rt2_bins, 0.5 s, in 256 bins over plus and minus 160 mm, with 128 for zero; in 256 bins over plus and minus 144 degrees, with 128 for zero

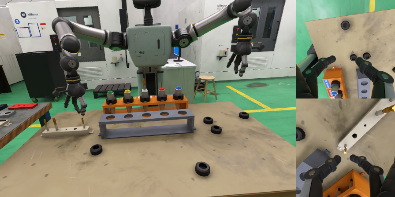R 556 -365 125, 1 0 -100, -65 -76 -1, 18, tips 0 -19 145, 23 102 129, 0 17 146, -23 102 129. L 472 441 262, 0 -1 -100, 99 -17 0, 43, tips 0 31 145, 23 -102 129, 0 -30 147, -23 -103 129. Base. Camera 1265 -28 450, -93 0 -36, 2 100 -5

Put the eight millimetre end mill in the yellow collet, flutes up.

0 128 128 88 128 128 128 218 128 128 128 128 128 128 128 128 128 128 128 128 128 128 128 128 128 128 166 128 128 128 128 128 128 128 128 128 128 128 128 128 128 128
